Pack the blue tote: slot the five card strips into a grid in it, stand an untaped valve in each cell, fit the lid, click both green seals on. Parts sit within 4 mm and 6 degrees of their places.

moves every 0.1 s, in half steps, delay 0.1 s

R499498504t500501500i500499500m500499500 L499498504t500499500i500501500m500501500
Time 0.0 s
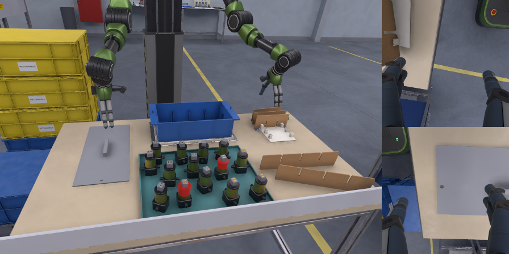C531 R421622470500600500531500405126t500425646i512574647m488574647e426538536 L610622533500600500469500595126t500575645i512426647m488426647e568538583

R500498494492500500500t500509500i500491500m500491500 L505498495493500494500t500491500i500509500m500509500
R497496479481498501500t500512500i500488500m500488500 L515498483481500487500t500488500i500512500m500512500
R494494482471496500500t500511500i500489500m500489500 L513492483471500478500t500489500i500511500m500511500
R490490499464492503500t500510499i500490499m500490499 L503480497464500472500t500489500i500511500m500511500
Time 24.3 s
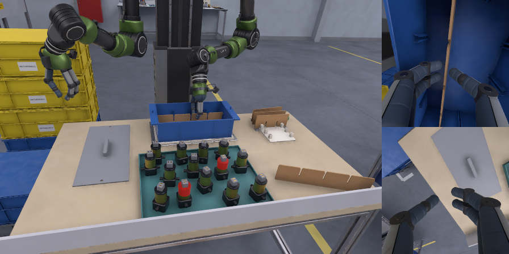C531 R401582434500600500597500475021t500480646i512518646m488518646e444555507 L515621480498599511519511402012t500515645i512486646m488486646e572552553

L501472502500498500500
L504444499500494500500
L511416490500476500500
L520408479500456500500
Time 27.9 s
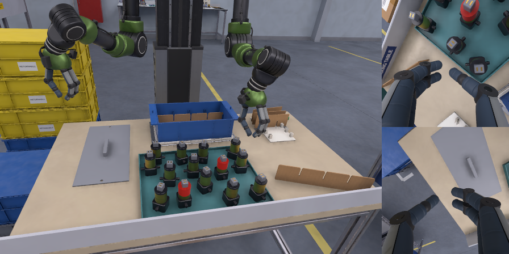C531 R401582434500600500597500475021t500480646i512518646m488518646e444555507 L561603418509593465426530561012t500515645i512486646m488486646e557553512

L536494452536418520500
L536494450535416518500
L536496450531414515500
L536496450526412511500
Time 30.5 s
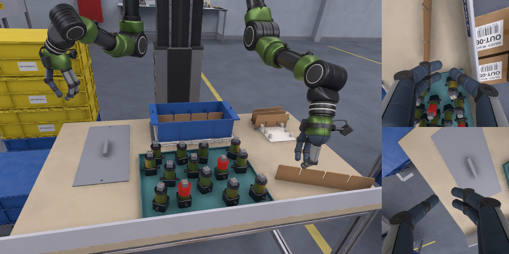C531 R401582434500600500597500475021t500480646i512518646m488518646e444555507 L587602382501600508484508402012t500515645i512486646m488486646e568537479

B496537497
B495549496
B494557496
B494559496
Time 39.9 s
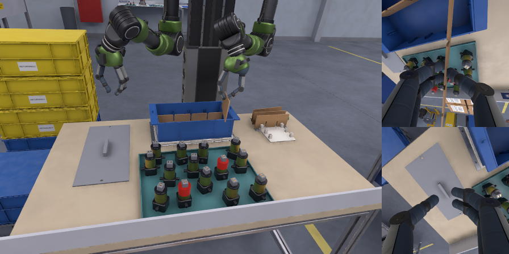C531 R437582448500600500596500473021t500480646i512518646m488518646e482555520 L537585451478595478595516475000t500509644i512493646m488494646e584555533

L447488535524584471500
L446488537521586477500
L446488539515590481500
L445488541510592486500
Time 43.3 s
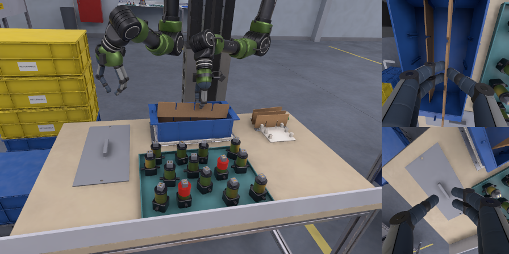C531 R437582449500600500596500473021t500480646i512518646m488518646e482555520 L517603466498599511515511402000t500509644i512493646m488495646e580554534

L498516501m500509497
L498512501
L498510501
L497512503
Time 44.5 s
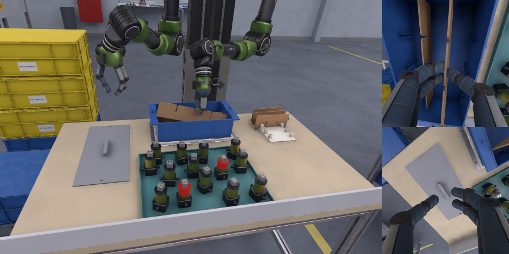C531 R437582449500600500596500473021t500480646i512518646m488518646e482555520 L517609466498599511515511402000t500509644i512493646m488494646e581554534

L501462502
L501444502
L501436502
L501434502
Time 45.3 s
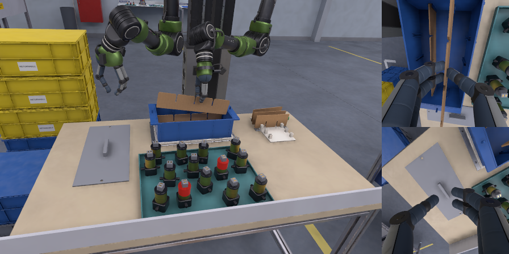C531 R437582448500600500596500473021t500480646i512518646m488518646e482555520 L517595466498599511515511402000t500509644i512493646m488494647e579554533

hold
hold
hold
L499502502501500490500
L498506501503500482500
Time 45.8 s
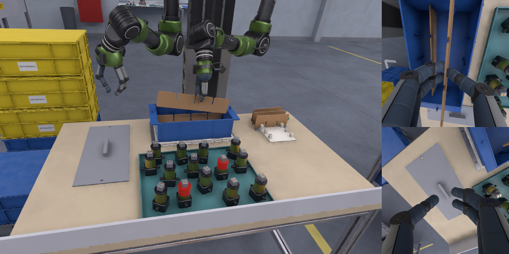C531 R437582448500600500596500473021t500480646i512518646m488518646e482555520 L517594466499599511515511402000t500509644i512493646m488494647e579554533

L494510500507500475500t500491497i500510495m500510495
L494510500507498473500
L496508501506498479500
hold
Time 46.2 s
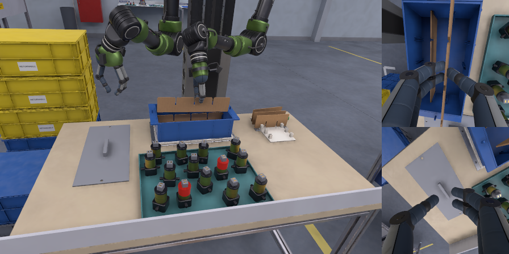C531 R437582448500600500596500473021t500480646i512518646m488518646e482555520 L516596466513598515517512402000t500509645i512494646m488494646e573552529

hold
hold
hold
hold
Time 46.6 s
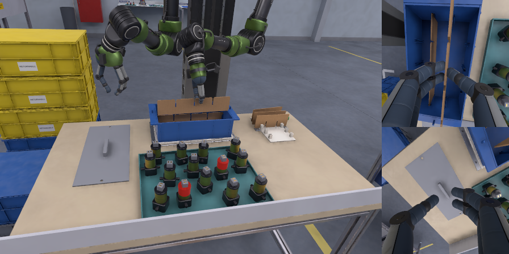C531 R437582449500600500596500473021t500480646i512518646m488518646e482555520 L516596466515598515518512402000t500509645i512494646m488494646e572552528

L501500504498500501500
L503502505494500500500
L503506505
L503514503
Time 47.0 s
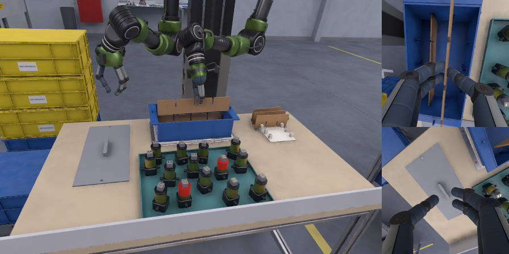C531 R437582448500600500596500473021t500480646i512518646m488518646e482555520 L516597466515598514518511402000t500509645i512494646m488494646e572552529

L501524502
L501534502
L501538502
L503538503
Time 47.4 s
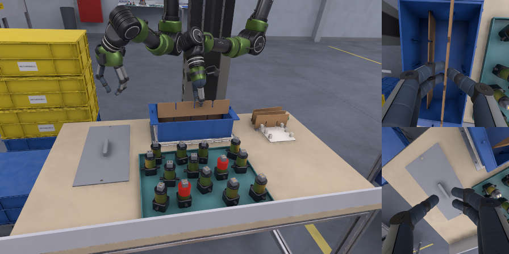C531 R437582449500600500596500473021t500480646i512518646m488518646e482555520 L516601466515598513518510402000t500509645i512494646m488494646e573552529

L503530503
L503524503
L501516502i500509496
L501512502
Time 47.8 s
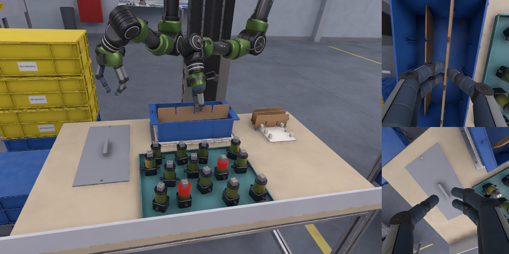C531 R437582448500600500596500473021t500480646i512518646m488518646e482555520 L516605466515598513518510402000t500509645i512494646m488494646e573552530

L501510502
L501510502
L501512502
L501514502
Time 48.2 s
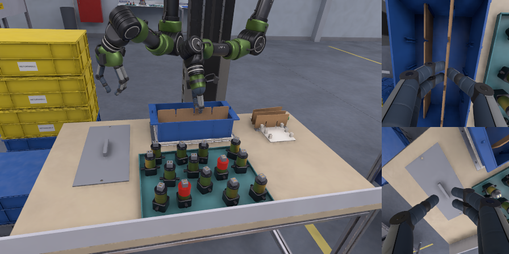C531 R437582448500600500596500473021t500480646i512518646m488518646e482555520 L516608466515598513518510402000t500509645i512494646m488494646e573552530

hold
L501506502
hold
hold
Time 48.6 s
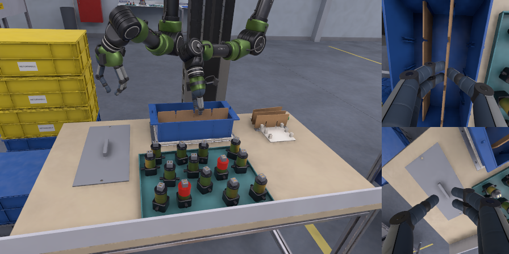C531 R437582448500600500596500473021t500480646i512518646m488518646e482555520 L516609466515598513518510402000t500509645i512494646m488494646e573552530

hold
L501508502
L501520502
L501532502496500501500
L501540504492500500500
L503544505486502498500
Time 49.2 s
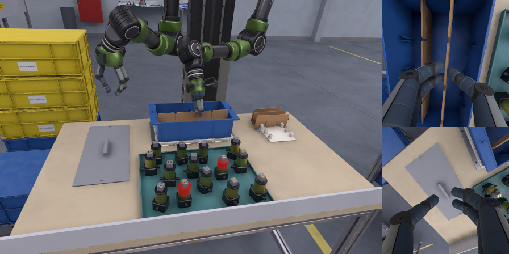C531 R437582448500600500596500473021t500480646i512518646m488518646e482555520 L516613466515598512518509402000t500509645i512494646m488494646e573552530

L503542505482502497500
L501534504484502498500
L501524504
L501514502
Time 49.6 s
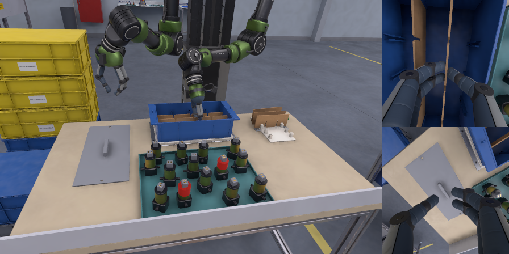C531 R437582449500600500596500473021t500480646i512518646m488518646e482555520 L516619467516599504517501401000t500509645i512494646m488494646e574553532

hold
hold
L501500502t500490496i500508497m500511495
L501500502
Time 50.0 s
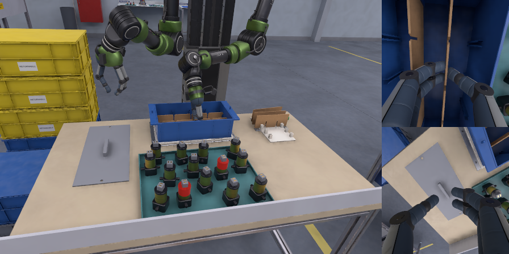C531 R437582448500600500596500473021t500480646i512518646m488518646e482555520 L516620467516599502517500401000t500509645i512494646m488494646e574553532

hold
hold
Lt500495498i500504498m500505497
Lt500500499i500501500m500501500
Lt500502500i500498500m500499500
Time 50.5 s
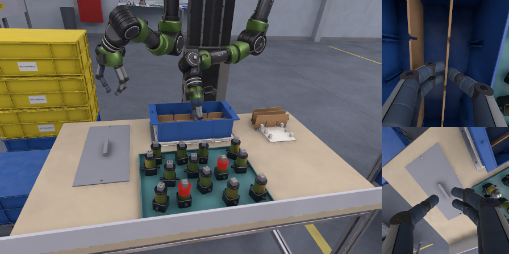C531 R437582448500600500596500473021t500480646i512518646m488518646e482555520 L516621467516599502517500401000t500509645i512493646m488494646e574553532

Lt500503500i500497500m500497500
Lt500503500i500496500m500496500
Lt500503500i500496500m500496500
Lt500502500i500496500m500495500
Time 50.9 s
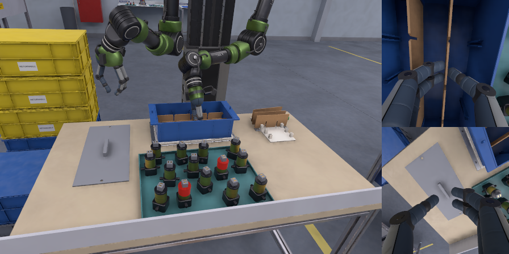C531 R437582448500600500596500473021t500480646i512518646m488518646e482555520 L516621467516599502517500401006t500513645i512490646m488491647e574553532

Lm500496500
hold
hold
hold
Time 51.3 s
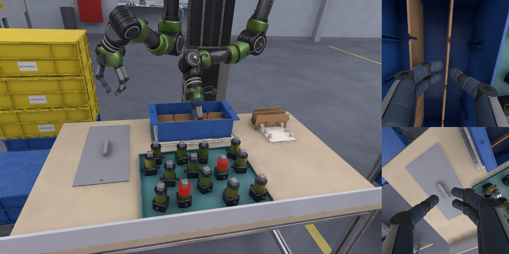C531 R437582448500600500596500473021t500480646i512518646m488518646e482555520 L516621467516599502517500401011t500514645i512487646m488486647e574553532

L501470502500498500500t500501501
L504442501500494500500
L516414496500476500500i500499501
L532408490499454502500
L546428483499432502500i500499500
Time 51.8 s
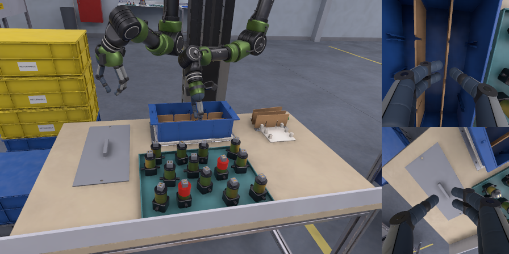C531 R437582448500600500596500473021t500480646i512518646m488518646e482555520 L517612466516599503523500403012t500515646i512486647m488486647e575553532

L555456480499418504500
L560478479498412506500
L561490479495408509500
L561494481490410514500
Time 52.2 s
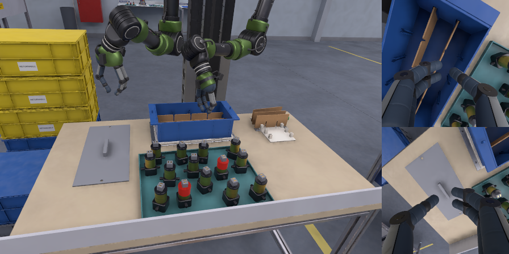C531 R437582448500600500596500473021t500480646i512518646m488518646e482555520 L524605463511599508557500418012t500515646i512486646m488486647e574552529

L561496481485410519500
L560496483479414523500
L559496483476414529500
L558496485473418532500
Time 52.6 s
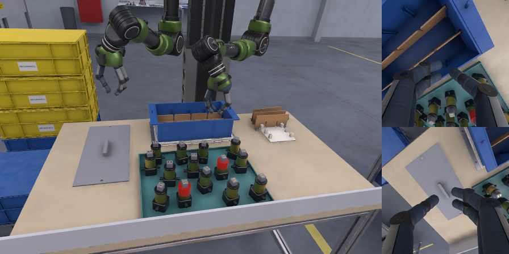C531 R437582448500600500596500473021t500480646i512518646m488518646e482555520 L534604459496600502592504460012t500515646i512486646m488486647e579553530

L558496485472418536500
L559496487473420538500
L559496487477420539500
L559496487481420538500
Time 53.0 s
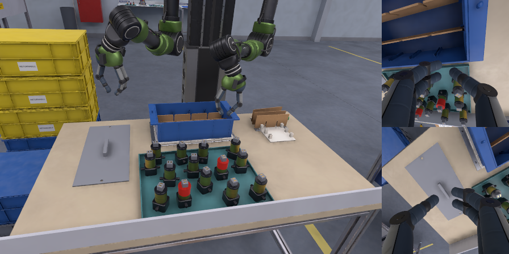C531 R437582448500600500596500473021t500480646i512518646m488518646e482555520 L543604456480596482598521502012t500515646i512486646m488486647e588555537

L558498485488420536500
L556498484495420536500
L557496482499420535500
L556496484501420535500
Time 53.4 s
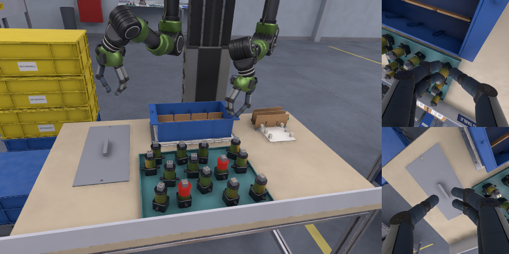C531 R437582449500600500596500473021t500480646i512518646m488518646e482555520 L552603453473590465582541540012t500515646i512486646m488486647e592556542

L556496484503420534500
L557498486503422534500
L556496490505424535500
L557496495508424533500
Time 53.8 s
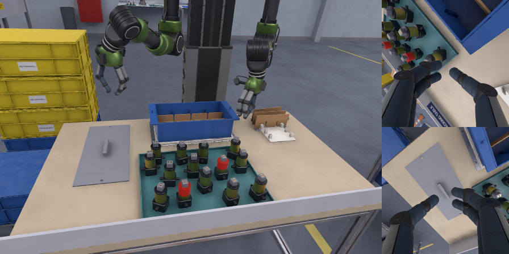C531 R437582448500600500596500473021t500480646i512518646m488518646e482555520 L560603450474585454549553570012t500515646i512486646m488486647e593556545

L556496499510424532500
L557496505513424530500
L557496511515424529500
L558496516517422529500
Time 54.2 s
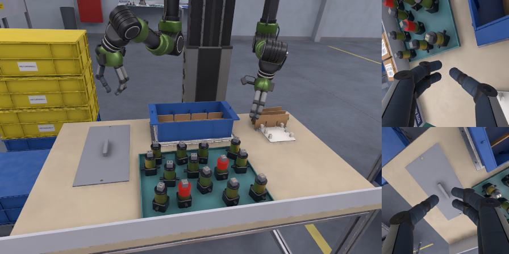C531 R437582449500600500596500473021t500480646i512518646m488518646e482555520 L568602449478583449512554584012t500515646i512486646m488486647e593556547

L559496520517422527500
L561496527517422527500
L562496533518420526500
L562494539520420524500
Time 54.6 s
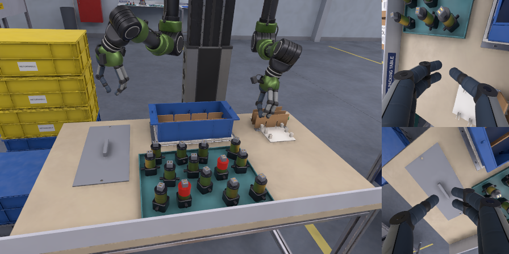C531 R437582448500600500596500473021t500480646i512518646m488518646e482555520 L579602452488586450462542582012t500515646i512486646m488486647e592555552

L563494544525420521500
L563494550528418520500
L564494554528418518500
L566496561531416515500
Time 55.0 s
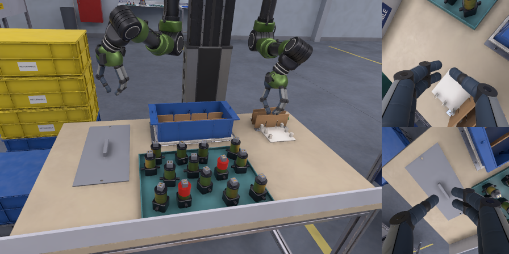C531 R437582449500600500596500473021t500480646i512518646m488518646e482555520 L589601459498591459425526561012t500515646i512486646m488486647e590555557

L568496564532416513500
L569496566534416511500
L569496566534414511500
L573494561532412511500
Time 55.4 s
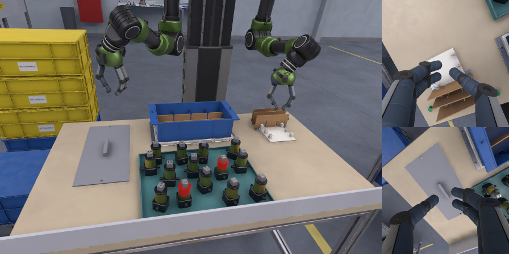C531 R437582449500600500596500473021t500480646i512518646m488518646e482555520 L600601469506597477404511524012t500515646i512486646m488486647e587554560

L576496558528410510500
L581496553521410508500
L585496552515408504500
L589496553510408503500
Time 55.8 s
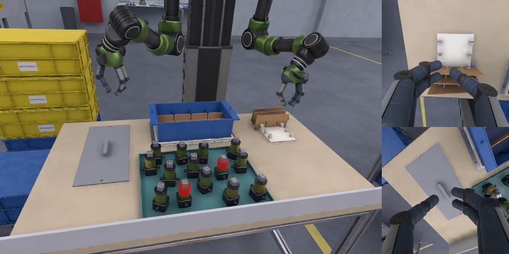C531 R437582448500600500596500473021t500480646i512518646m488518646e482555520 L611600477507600493402506483012t500515646i512486646m488486647e584554560

L592496558506406500500
L593496562504406499500
L593496569504406499500
L588496580502408499500
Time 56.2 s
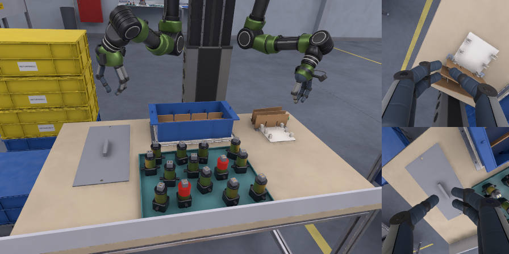C531 R437582449500600500596500473021t500480646i512518646m488518646e482555520 L627600487506600502427506432012t500515646i512486646m488486647e577553560

L579496592502408501500
L568496603502406501500
L561494605502406501500
L555496604504406499500
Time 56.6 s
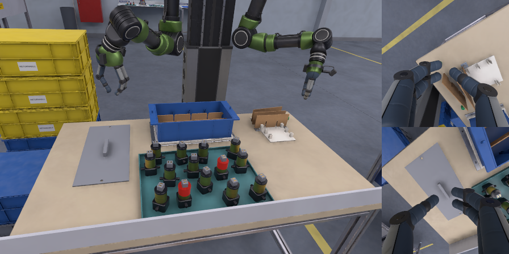C531 R437582448500600500596500473021t500480646i512518646m488518646e482555520 L638599499503600506464506407012t500515646i512486646m488486647e571552558

L555498597504410499500
L549512581502422501500
L541524563502438501500
L526524540502460501500
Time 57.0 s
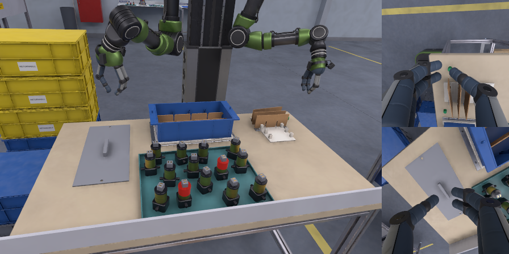C531 R437582449500600500596500473021t500480646i512518646m488518646e482555520 L648599516498600507517507402012t500515646i512486646m488486647e563551552

hold
hold
L501502504501498498500
hold
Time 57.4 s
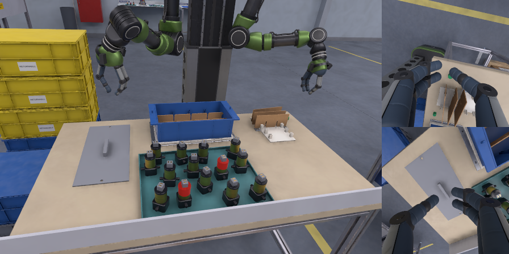C531 R437582449500600500596500473021t500480646i512518646m488518646e482555520 L650602519497600508530508405012t500515646i512486646m488486647e563550551

hold
hold
B501497500
B502487500
